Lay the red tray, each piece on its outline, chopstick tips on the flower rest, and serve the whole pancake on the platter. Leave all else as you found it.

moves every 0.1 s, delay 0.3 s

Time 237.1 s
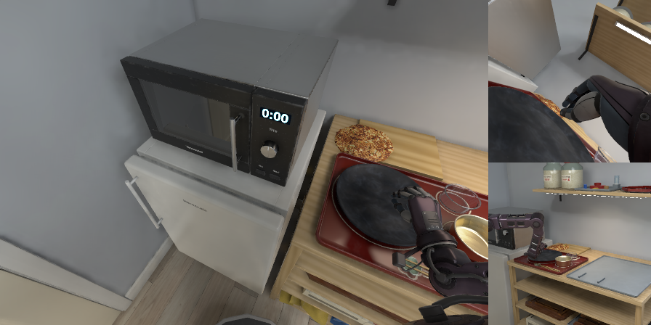C548 R600620323504564577504423564002t514532605i517547606m503547605r490559602l477561592e618549256 E490548

R494512490493500500500
R495508492494500501500
R497504496
hold
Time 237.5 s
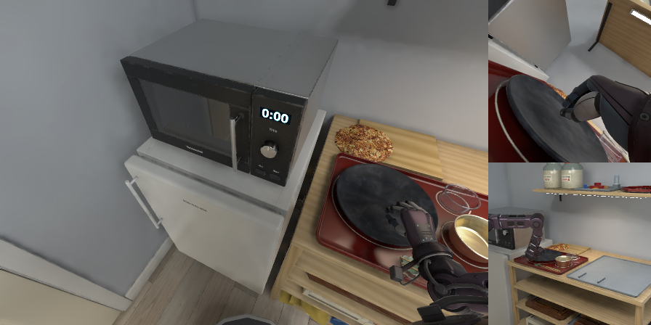C548 R597627317504574567504433574002t514532605i517547606m503547605r490559602l477561592e618550256 E490548

hold
hold
hold
hold
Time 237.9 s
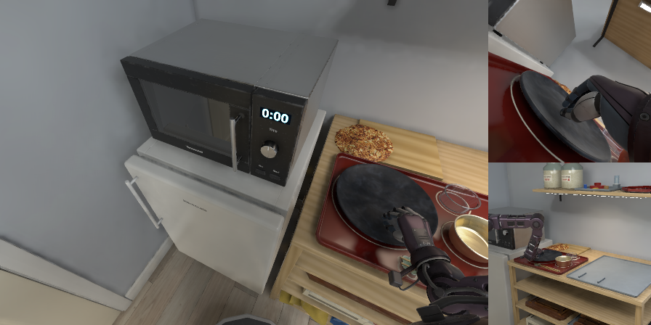C548 R596630315503577563504437577002t514532605i517547606m503547605r490559602l477561592e618550256 E490548

R499500501
R499500502
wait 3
R502491506t499488500i500511500m500511500
R504483513i500512500m500512500
R506477523499503500500
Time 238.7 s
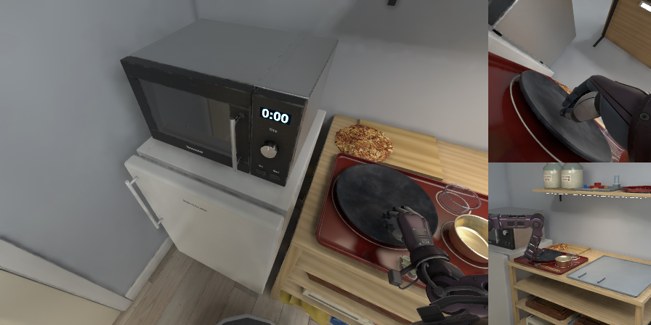C548 R596630315503577563504437577002t514532605i517547606m503547605r490559602l477561592e618550256 E490548

R506477532499506500500e500489496
R506481540499509500500
R506487544499512500500
R505491545499513500500
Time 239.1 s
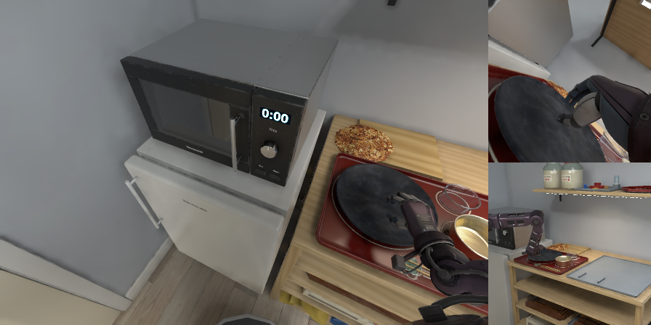C548 R599623322505578562506437578024t513521605i517558606m503558605r490559602l477561592e617545256 E490548

R504492547499514500500
R504495546499514500500
R505498547499513499500
R506502546499512499500
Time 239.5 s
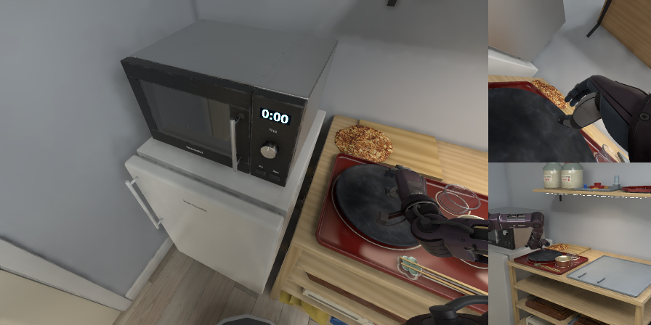C548 R602618343516579559522439576026t512521605i517559606m503559605r490559602l477561592e617551258 E490548

R506505546500512500500
R506507546500512500500
R507508546499512500500
R507508544499511500500
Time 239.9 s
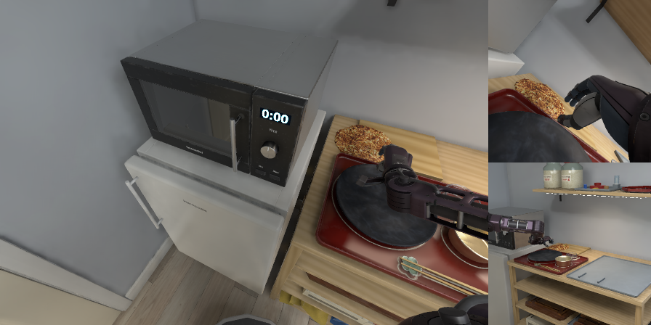C548 R605618359525580555533440573026t512521605i517559606m503559605r490559602l477561592e615563264 E490548

R506507539499510500500
R504506531500508499500
R502504522500507499500
R501502511
